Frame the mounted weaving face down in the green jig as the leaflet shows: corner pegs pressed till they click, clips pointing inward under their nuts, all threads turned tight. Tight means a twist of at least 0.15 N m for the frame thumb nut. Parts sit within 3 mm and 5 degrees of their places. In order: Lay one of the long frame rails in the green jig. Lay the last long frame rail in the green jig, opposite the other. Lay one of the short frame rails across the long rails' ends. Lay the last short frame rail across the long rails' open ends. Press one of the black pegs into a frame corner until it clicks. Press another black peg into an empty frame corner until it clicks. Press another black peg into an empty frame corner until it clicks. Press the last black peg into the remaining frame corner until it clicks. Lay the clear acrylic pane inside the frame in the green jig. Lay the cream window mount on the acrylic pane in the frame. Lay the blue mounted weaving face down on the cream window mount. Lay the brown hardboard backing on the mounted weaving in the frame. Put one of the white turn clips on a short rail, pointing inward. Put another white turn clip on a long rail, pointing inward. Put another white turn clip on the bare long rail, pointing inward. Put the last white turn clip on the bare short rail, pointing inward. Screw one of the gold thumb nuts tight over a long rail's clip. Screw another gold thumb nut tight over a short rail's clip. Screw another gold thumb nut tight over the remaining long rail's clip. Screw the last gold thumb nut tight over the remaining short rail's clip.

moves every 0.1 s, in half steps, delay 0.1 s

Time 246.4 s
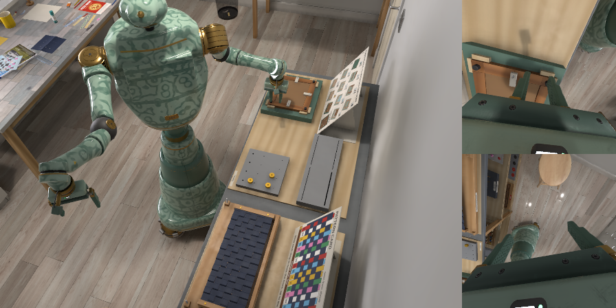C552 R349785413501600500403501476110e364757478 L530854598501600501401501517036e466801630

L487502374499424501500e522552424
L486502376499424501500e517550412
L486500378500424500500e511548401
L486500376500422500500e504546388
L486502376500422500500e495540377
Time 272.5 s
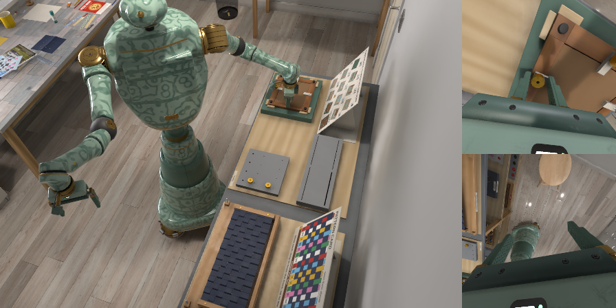C552 R349785413501600500403501476110e364757478 L548864608501600500511500599034e483791636

L500498500500408500500e490516487
L500500500501388499500
L500500500503384500500e489524480
L500500500500384500500
L499500501500384500500e487524479
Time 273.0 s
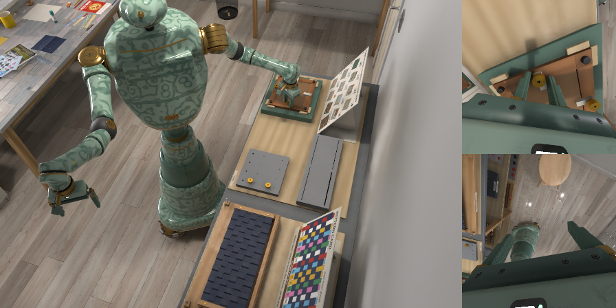C552 R349785413501600500403501476110e364757478 L548864608501600501426500567034e480796632

L499498501500386500500
L499498499500386500500e489524475
L499500499501386499500
L500500500501386499500e490526467
L500500500500386500500
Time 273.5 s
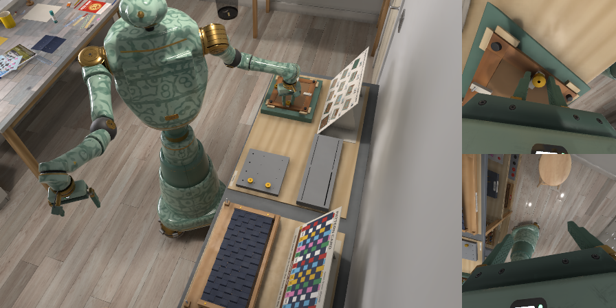C552 R349785413501600500403501476110e364757478 L548864608501600501405501470034e477802626

L500500500500384500500
L500500500500384500500e493526462
L500500500500392500500
L499500499500412500500
L499500501501436501482
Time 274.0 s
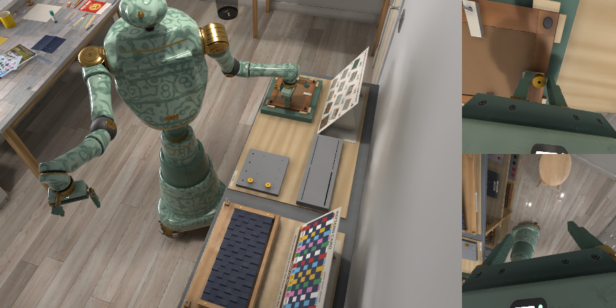C552 R349785413501600500403501476110e364757478 L548864608501600500471501404034e475808617

L500498500500466500500
L500500500500490500500
hold
L501500501500510500500
L501500501500550500490e501492516
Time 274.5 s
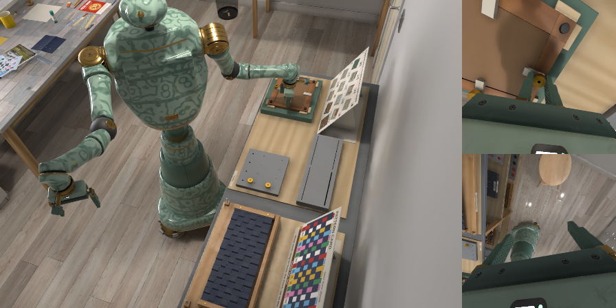C552 R349785413501600500403501476110e364757478 L548864608501600500484501401023e475809615

L501500501500592500500
L501500501500612500500
L501500501500614500500e510474538
L501500501501616501500
L500500500501616501500e511476531
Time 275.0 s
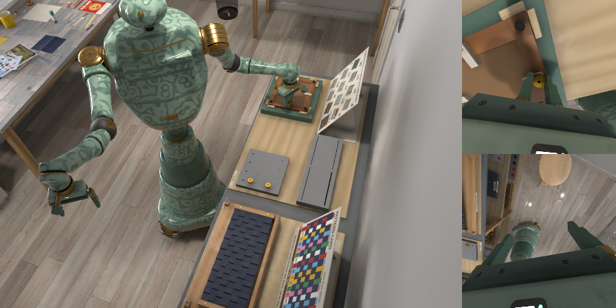C552 R349785413501600500403501476110e364757478 L548864608501600501411501455023e477803625

L499500501500616500500
L499500501499614501500e511476525
L499500501500614503500
L499500501501610501500
L499500501501588501500e510484516
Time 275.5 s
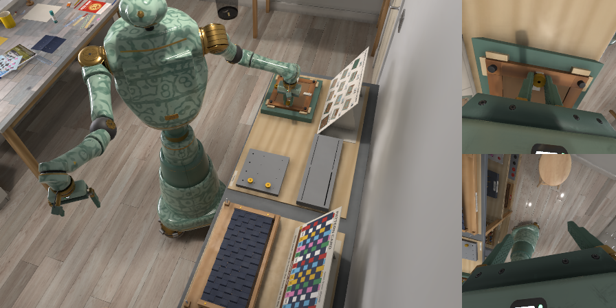C552 R349785413501600500403501476110e364757478 L548864608501600501416500554023e480796632

L499500501501566501500
L499500501501556501500
L499500501501554501500
L499500501501554501500
L499500501501550501500e504494504
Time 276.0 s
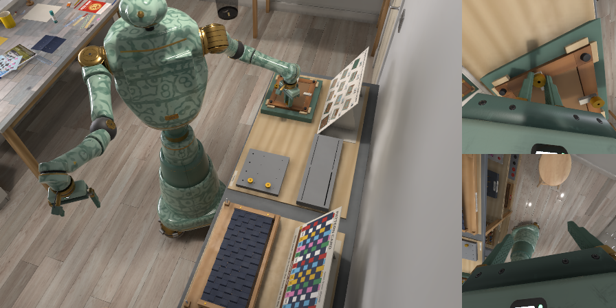C552 R349785413501600500403501476110e364757478 L548864608501600501456500590023e482793635

L499500501501532501500
hold
hold
L500500503500502500513
hold
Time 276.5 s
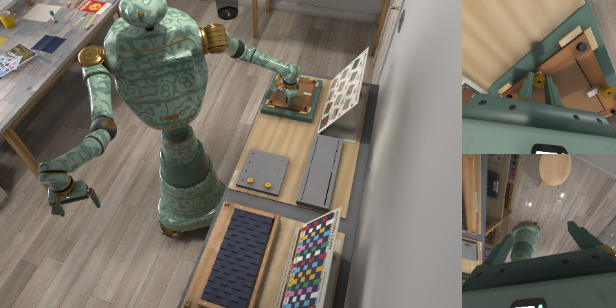C552 R349785413501600500403501476110e364757478 L548864608501600501468500595035e482793635

L499500501
L499488499
L499470499
L493456482500486500500
L479454453500462500500
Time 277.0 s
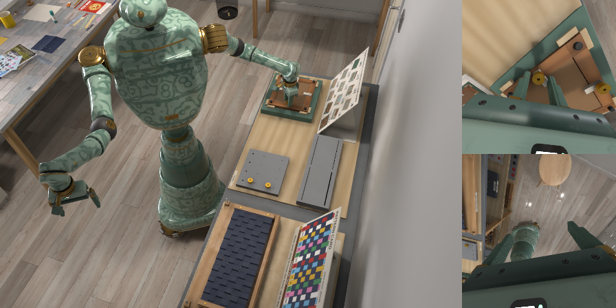C552 R349785413501600500403501476110e364757478 L547859607501600501465500594036e482791637

L466466424500444500500
L456484408500432500500e497526477
L455498401499426501500e496538465
L452502398499422501500e497542458
L453502400499422501500e500540452
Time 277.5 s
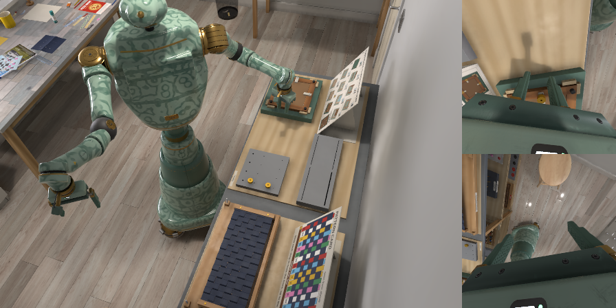C552 R349785413501600500403501476110e364757478 L536855584501600501418500558036e480797631

L452502398500422500500e498542445
L453500400500424500500e497544438
L455500401500424500500e493546431
L453500400499424501500e486548421
L453500403499424501500e477544412
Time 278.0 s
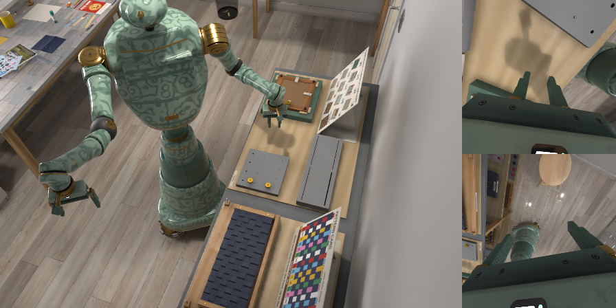C552 R349785413501600500403501476110e364757478 L524855558501600501400501491036e478809614

L450500400499424501500e467542402
L450500400500424500500e459536394
L452500401500424500500e450530391
L453500400500424500503
L452500398500424500500
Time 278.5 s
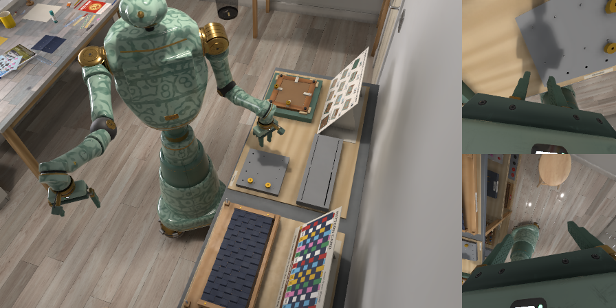C552 R349785413501600500403501476110e364757478 L511856531500600500429501430039e467818586

L450500400500424500500e450498400
L453500403500424500500e474494421
L453500403500424500500e491492435
L455506404497426500500e503492443
L457516412497432500500e501488450
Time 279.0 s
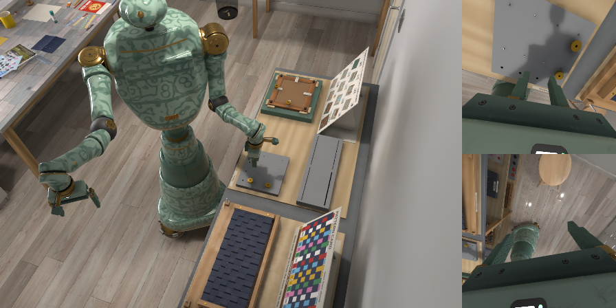C552 R349785413501600500403501476110e364757478 L499857505500600501490501401039e460816565

L467528434500448500500e504492465
L482536468500474500500
L496532493
L503516503497498500500
hold
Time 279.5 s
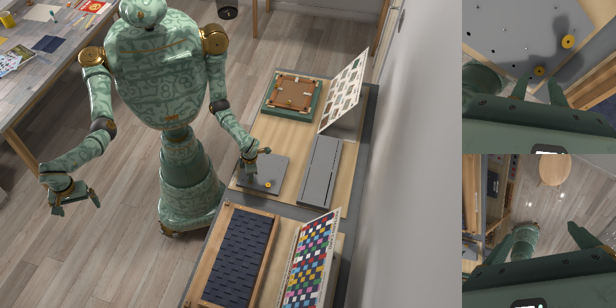C552 R349785413501600500403501476110e364757478 L495864496500600501515501401039e462815560

hold
hold
hold
hold
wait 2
L500508500503500500500
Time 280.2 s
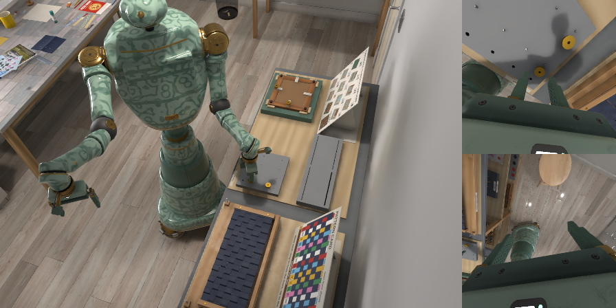C552 R349785413501600500403501476110e364757478 L495864496500600500515500401039e462815561

L499518499507500499500
L500534497507500499500
L501542496506500497500
L501538499
L500526500
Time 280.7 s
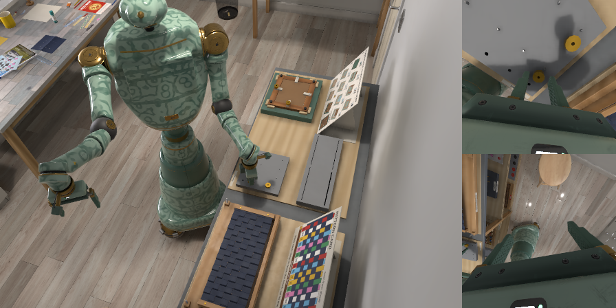C552 R349785413501600500403501476110e364757478 L495872496501600505515505401039e465815559

L500514503500500500500
hold
hold
L500498500500500500476
hold
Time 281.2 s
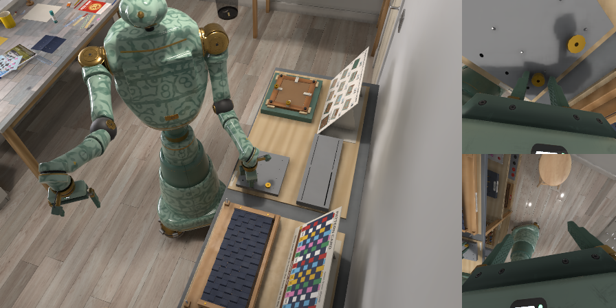C552 R349785413501600500403501476110e364757478 L495874496502600506515505401024e466815560

hold
hold
hold
hold
L500482500
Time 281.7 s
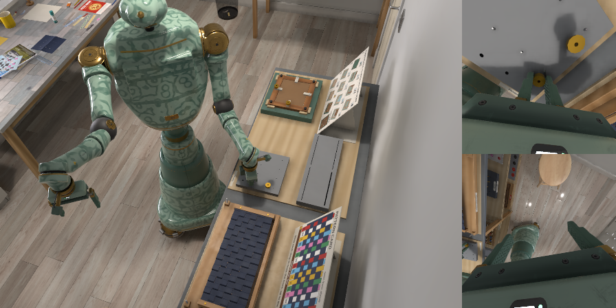C552 R349785413501600500403501476110e364757478 L495874496502600506515505401024e466815559

L503464506500498500500
L520452531500486500500
L538452561499470499500e477506526
L555464586499456499500e480508540
L565482605500448497500e492510548
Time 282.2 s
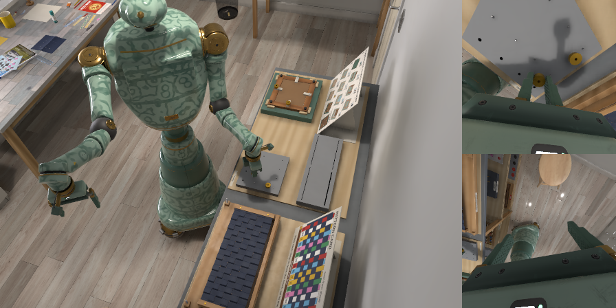C552 R349785413501600500403501476110e364757478 L502863506501600504533503406024e461816564

L568490610501444499500e496508547
L570490609500444497500e499506538
L570488609500444497500e499504530
L570490609500444497500e504502524
L570490609500444497500e510500518
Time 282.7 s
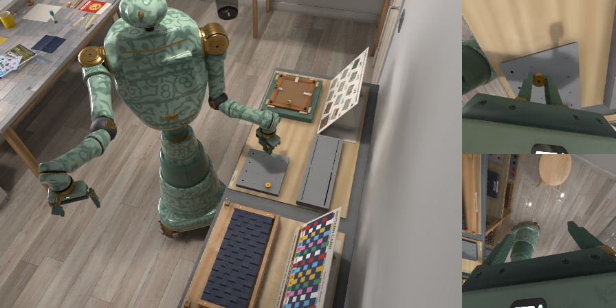C552 R349785413501600500403501476110e364757478 L520860535501600503575502434024e461818574

L570490609500444497500e517500514
L570488609501444499500e527502510
L568488607500446500500e534500508
L570488609499444499500e542498508
L570488609500444497500e548496511
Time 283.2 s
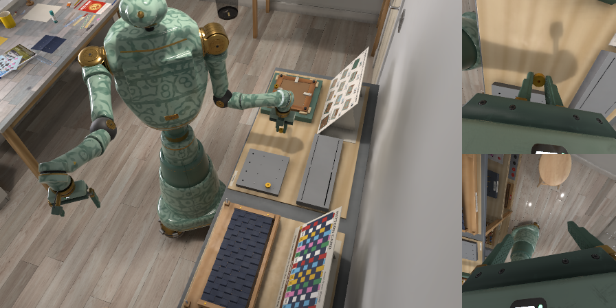C552 R349785413501600500403501476110e364757478 L538858563500600502598500479024e468817577

L568488607501446499500e557496514
L568488607500444500500e564492518
L570490606499444499500
L570488609500444497500
L570488609501446499500
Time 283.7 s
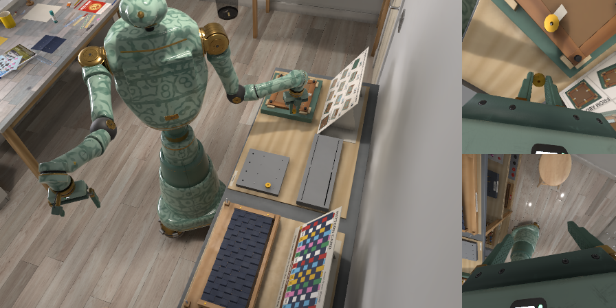C552 R349785413501600500403501476110e364757478 L556855591500600501596500529024e485815582

L570486609501446499500
L571486607501444499500e584460530
L570490606501444499500e584452535
L565500599501448499500e572448555
L554512588501456499500
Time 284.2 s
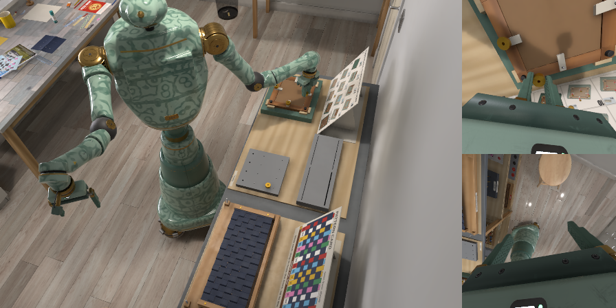C552 R349785413501600500403501476110e364757478 L574853618499600499570501571024e506803592

L534524556501472499500
L516530527
L503522506
L500508500501500499500
hold
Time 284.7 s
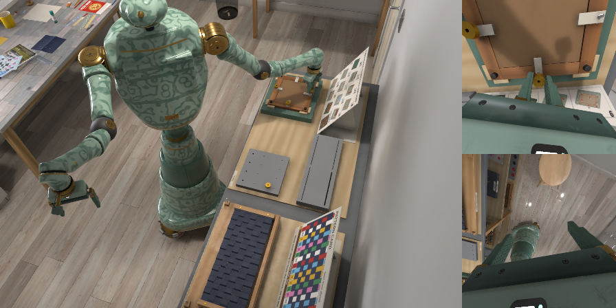C552 R349785413501600500403501476110e364757478 L578858626500600500561500579023e511798599

hold
hold
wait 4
L500500500
L503504500
L503508500501500499500
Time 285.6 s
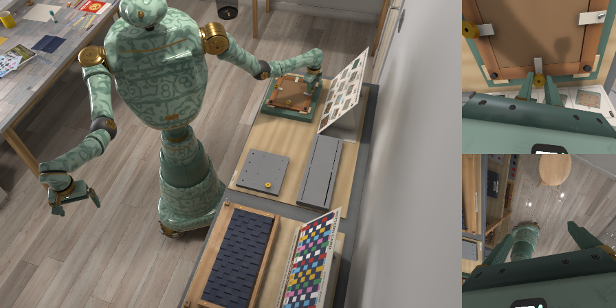C552 R349785413501600500403501476110e364757478 L578858626500600500561500579023e511798600

L500508500
L500506500
L500506500
L500506500
L499508501
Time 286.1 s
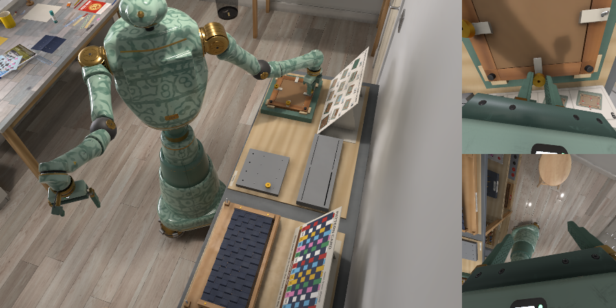C552 R349785413501600500403501476110e364757478 L579860626500600501561499579023e511798600

L499510501
L499512501
L499514501
L501502501
L500502500
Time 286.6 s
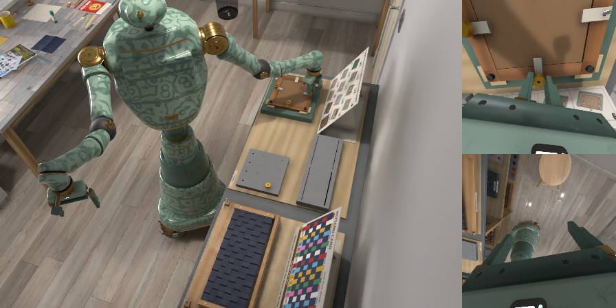C552 R349785413501600500403501476110e364757478 L579861626500600501561499579023e511798600

hold
hold
hold
hold
L497500500
L496496501
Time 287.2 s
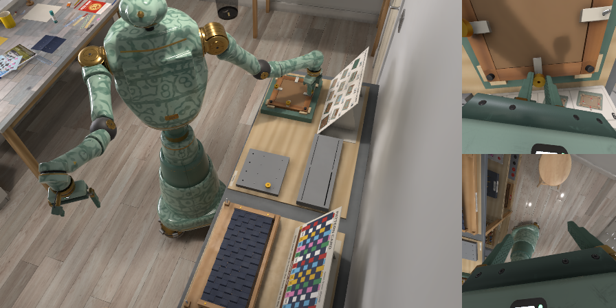C552 R349785413501600500403501476110e364757478 L579861626500600501561499579023e511798600

L496490501
L496486501
L496486501
hold
L499496501
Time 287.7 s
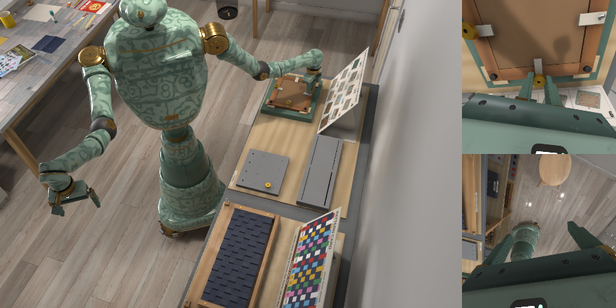C552 R349785413501600500403501476110e364757478 L578858626500600501561499579023e510799599

hold
hold
L500500500
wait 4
L500500500
L501506501
L500510503
L501508501
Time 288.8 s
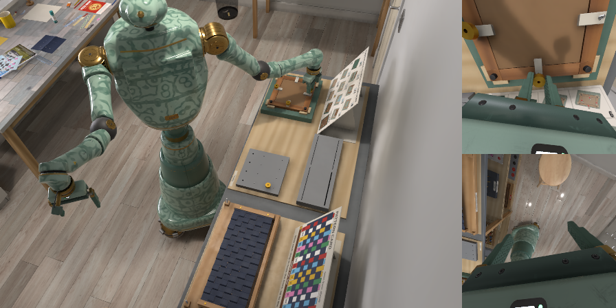C552 R349785413501600500403501476110e364757478 L578859626500600501561500579023e510799600

L500506500
L500506500
L500506500
L500508500
L499508501
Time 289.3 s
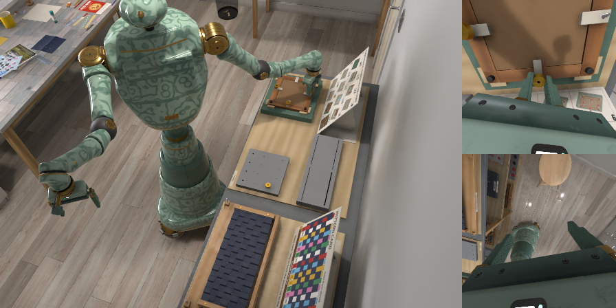C552 R349785413501600500403501476110e364757478 L578861626500600501561499579023e510799600

L499508501
L500506500
hold
hold
hold
